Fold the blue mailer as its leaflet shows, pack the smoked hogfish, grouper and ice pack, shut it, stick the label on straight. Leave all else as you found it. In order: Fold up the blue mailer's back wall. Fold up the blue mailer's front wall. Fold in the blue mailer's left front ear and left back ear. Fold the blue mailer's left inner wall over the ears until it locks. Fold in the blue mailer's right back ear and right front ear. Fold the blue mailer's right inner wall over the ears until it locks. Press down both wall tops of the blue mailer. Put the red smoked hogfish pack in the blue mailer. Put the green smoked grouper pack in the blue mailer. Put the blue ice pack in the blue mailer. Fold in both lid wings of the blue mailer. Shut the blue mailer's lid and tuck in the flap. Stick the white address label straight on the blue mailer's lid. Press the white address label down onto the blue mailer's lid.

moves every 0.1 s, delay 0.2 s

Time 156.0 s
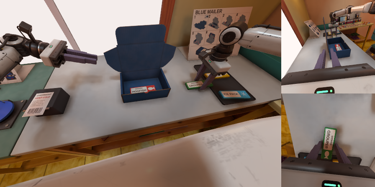C554 R582604343507600500490500599055e623530283 L446565349594531513514500401020e382550265 E486554

hold
R500499500500500500497
hold
R500500500500500501497
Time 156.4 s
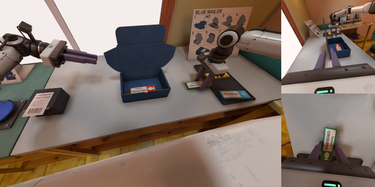C554 R582605343507600500490501599050e623530283 L446565349594531513514500401020e382550265 E486554

hold
hold
R500493500500500501496
R499485500500500503508
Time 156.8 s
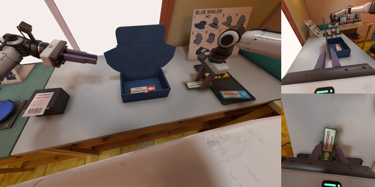C554 R582605343506600500490500599049e623530283 L446565349594531513514500401020e382550265 E486554

R499482500500500504500
R499483500500500504500
R499489500
hold
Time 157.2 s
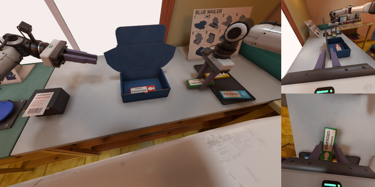C554 R582598343501600500490500599049e624530281 L446565349594531513514500401020e382550265 E486554

hold
hold
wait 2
R490486500
R478472499
